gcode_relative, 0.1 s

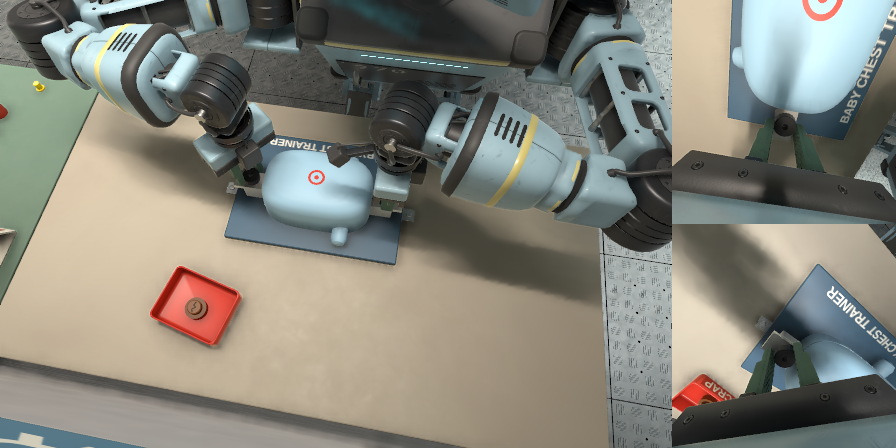R 350 -248 73, 0 -1 -100, -77 64 -1, 27. L 357 -4 72, 1 0 -100, -100 2 -1, 28. Base. Camera 692 -25 741, -37 -8 -92, -17 99 -2

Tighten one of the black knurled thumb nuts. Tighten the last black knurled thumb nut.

T1 G91 G1 X0.0 Y0.0 Z0.0 A0.0 B0.0 C0.0 S42.3
T2 G91 G1 X0.0 Y-0.1 Z0.0 A0.5 B0.0 C-4.2 S18.7
